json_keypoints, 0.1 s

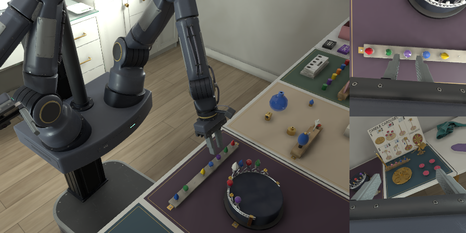R 202 -353 300, 92 -19 -36, -29 -92 -27, 110. L 494 136 62, 36 -4 -93, -11 -99 0, 31. Base. Camera 803 -520 809, -45 61 -65, 80 60 0
{"right": {"points": [92.1, -330.1, 342.9, 220.9, -293.1, 317.6, 182.8, -412.4, 282.8]}, "left": {"points": [450.9, 141.5, 174.3, 491.0, 110.6, 62.5, 496.8, 161.8, 62.4]}, "base": [0.0, 0.0, 0.000]}

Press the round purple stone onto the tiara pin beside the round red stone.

{"right": {"points": [92.0, -330.0, 342.8, 220.9, -293.0, 317.6, 182.8, -412.3, 282.7]}, "left": {"points": [450.6, 141.7, 174.5, 490.8, 110.9, 62.7, 496.6, 162.0, 62.5]}, "base": [0.0, -0.1, -0.001]}
